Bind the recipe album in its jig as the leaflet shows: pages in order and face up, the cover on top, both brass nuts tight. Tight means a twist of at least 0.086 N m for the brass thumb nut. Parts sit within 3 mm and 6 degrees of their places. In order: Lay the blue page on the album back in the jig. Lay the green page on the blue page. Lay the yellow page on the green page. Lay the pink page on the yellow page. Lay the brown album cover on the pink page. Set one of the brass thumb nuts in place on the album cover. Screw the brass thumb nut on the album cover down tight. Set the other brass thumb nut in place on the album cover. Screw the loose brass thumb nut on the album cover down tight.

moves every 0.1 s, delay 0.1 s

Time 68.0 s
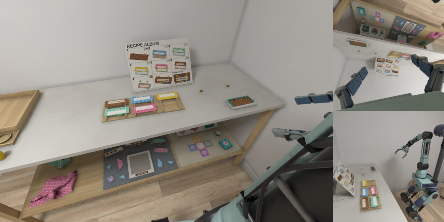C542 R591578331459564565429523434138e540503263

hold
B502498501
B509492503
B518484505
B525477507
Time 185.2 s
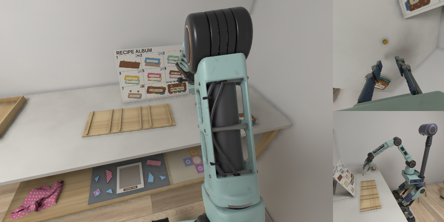C542 R554625414547582531502463593048e521522316

R486506507481461486500
R485507508485467488500
R484507509488474491500
R485508509492483494500
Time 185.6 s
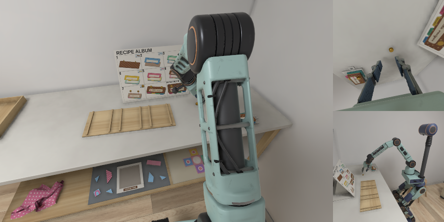C542 R547628417546582534448493585048e523524318

R488507506497492497500
R492504504
R497501502500500500500
hold
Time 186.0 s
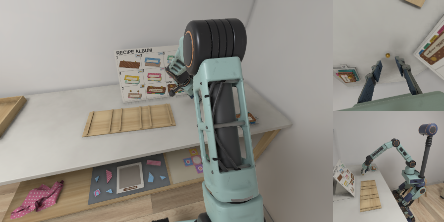C542 R543630420546582535439500579048e522526321

hold
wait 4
R502504502500500500496
R505508504500500500486
R508512506
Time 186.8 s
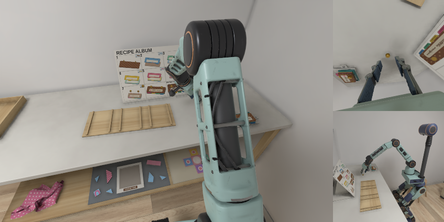C542 R543630420545582535439500579048e522527322

R509513507
R507514506
R505511504
R503508501
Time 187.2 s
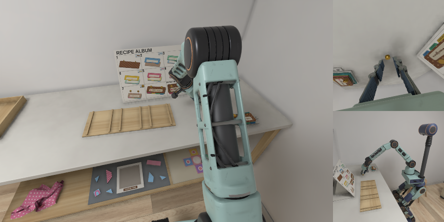C542 R546636422546582535439500579034e522530325

R501505501
hold
R500500500
R500500500500500501478
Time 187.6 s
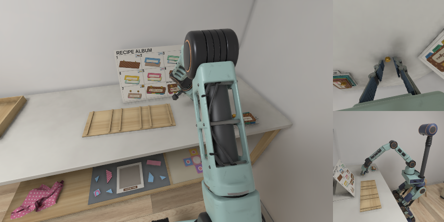C542 R547639423546582535439500579034e522531326

R500500500
hold
hold
hold
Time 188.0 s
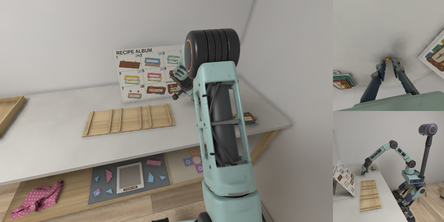C542 R547639423545582535439500579017e523531326

hold
R500499500500500500493
R500497500
R500493500
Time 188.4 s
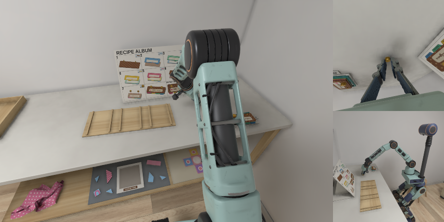C542 R547639423545582535439500579017e523531326

R500487500
R500483500
R500483500
R500486500
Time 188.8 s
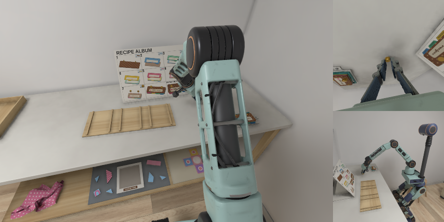C542 R547634423545582535439500579017e524529324

R500492500
hold
R500500500
hold
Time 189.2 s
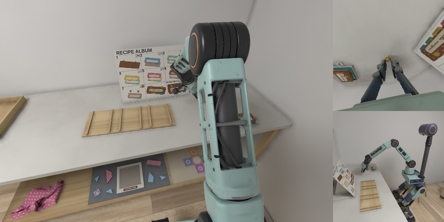C542 R547630423545582535439500579017e524528323

hold
R504498498
R510496495500501499500
R520493490500503500500
R529491485500505500500
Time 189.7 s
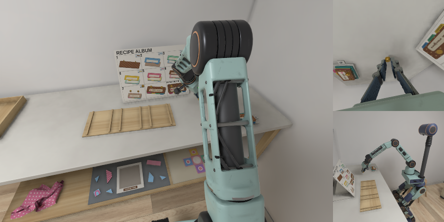C542 R550629421546582535440500580017e525527322

R539488480500507500500
R545487477500509500500
R550488474499510500500
R550492474499509500500
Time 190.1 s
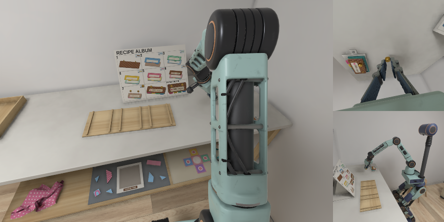C542 R568624412549582529449500586017e530522317

R550498474500509499500
R549504474500510499500
R544508477500510500500
R539511480500509500500
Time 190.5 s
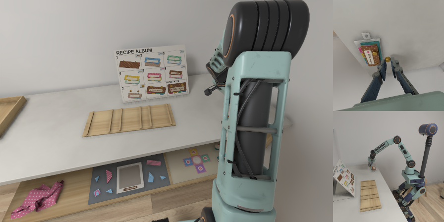C542 R590623401553582522462500592017e536519313

R532511483499507500500
R524508487500504499500
R516505492
R509503495
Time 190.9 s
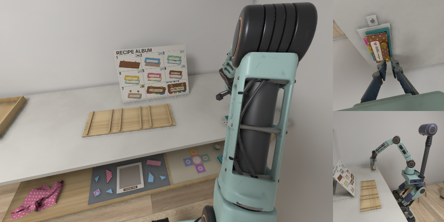C542 R602628394555582517470500595017e540520314

R504502498
hold
R500500500
hold
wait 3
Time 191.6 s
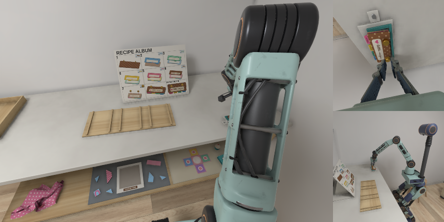C542 R604628394555582517470500595017e541520314

hold
R504500501
R509501501e502503503
R511503502e503505505
R510504502499500500500e504505505
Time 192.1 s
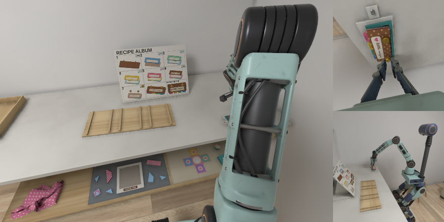C542 R607628394555582517470500595017e542520314

R507505501e503504505
R504506501
R502505501
R500505500
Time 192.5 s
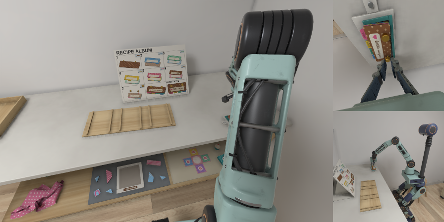C542 R609630394555582516470501595017e543522316

R500504500
R500503500
hold
R500501500
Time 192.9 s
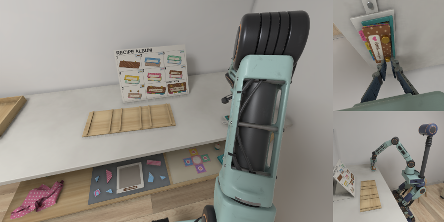C542 R609632395555582517470501595017e543523317

hold
hold
R500501500500500500513
hold
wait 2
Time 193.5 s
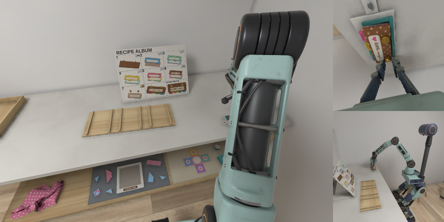C542 R609632394555582517470501595029e543523317

R500500500499498503500
R500499500497493508500
R502498500495487513500
R502498500491482518500
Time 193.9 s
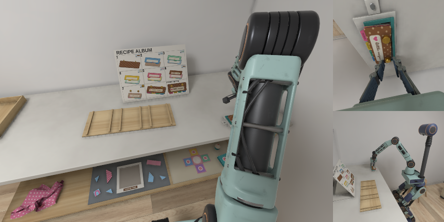C542 R609632394550585517466501594030e547522315

R502498501488478522500
R501500502486476523500
R501502502485477522500
R500503501488483516500
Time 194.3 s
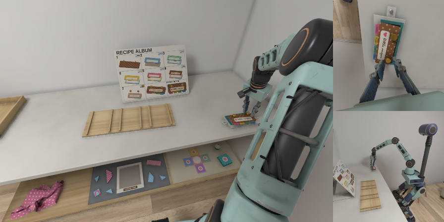C542 R610632394522597513442502582030e568527312

R500502500492489509500
R499500499497495504500
hold
hold
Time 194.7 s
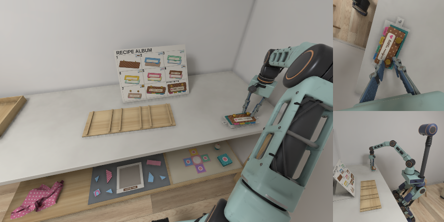C542 R610633395500600500425500566030e577537317

hold
R501503500
R501504499500500500482
R501503499
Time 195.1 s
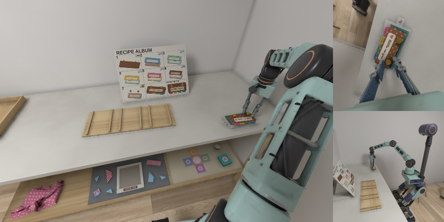C542 R610633394500600500425500566030e577537317

R500501500
hold
hold
hold
R500500500500504500493
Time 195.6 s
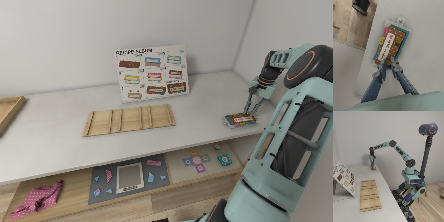C542 R610634394500600500425500566017e577538317

R500501501500525500500
R500501502499547500500
R500501503499556500500
R500501503500558500500
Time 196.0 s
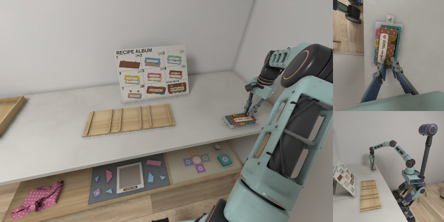C542 R610634395500600500445500583017e575537318

R501501502500559500500
R501501502499559500500
R501501502499558500500
R500501503500559500500
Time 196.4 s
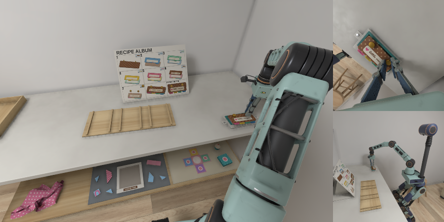C542 R610634395500600500529500596017e570537322

R501502503500559500500
R501502501499559500500
R501502500499559500500
R501502500499559500500
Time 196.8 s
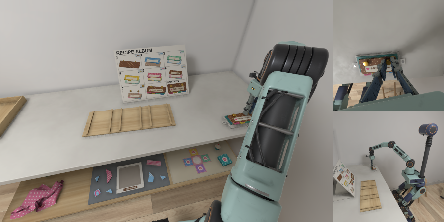C542 R610634396500600500593500538017e565538325

R501502500500559500500
R501502500500558500500
R502502500499559500500
R502502500499559500500
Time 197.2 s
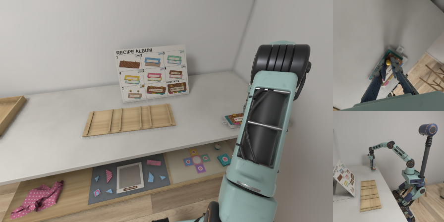C542 R610634396500600500582500443017e561538327

R502502500500559500500
R502502499500559500500
R502502499499559500500
R502502499499559500500
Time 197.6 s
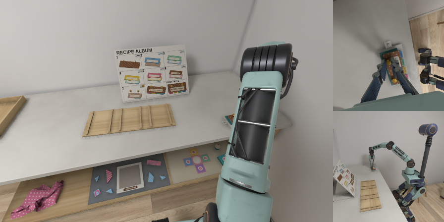C542 R610634396500600500508500400017e556540330

R502502500499559500500
R502502499499559500500
R502503499499559500500e487509509
R502503499499559499500
